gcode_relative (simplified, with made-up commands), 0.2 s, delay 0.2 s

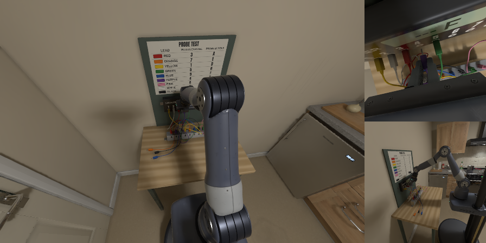R 656 41 1069, 43 1 -90, 1 -100 0, 12. Base. Head -8 45. Camera 23 143 1609, 70 -10 -71, -14 -99 0

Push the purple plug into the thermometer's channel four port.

G91 G1 X0.1 Y0.6 Z-0.5 A0.0 B0.0 C0.0 S0.0
